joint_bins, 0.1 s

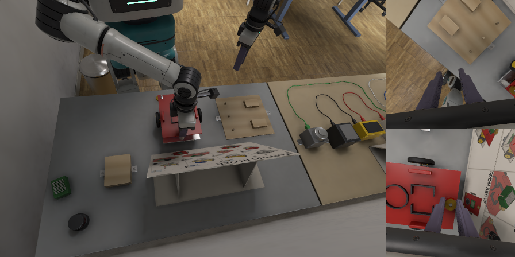R joints 108 -2 -122 64 -58 70 159, 523 17 111, 0 0 -100, 97 -23 0, 25. L joints 107 78 -94 127 100 -98 -93, 340 330 183, 0 0 -100, 62 -78 0, 38. Torso joints 352. Base. Camera 813 -123 736, -40 25 -88, 37 93 10

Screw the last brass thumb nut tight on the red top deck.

129 127 128 129 128 128 129 72 128 128 128 128 128 128 128 76 128 128 128 128
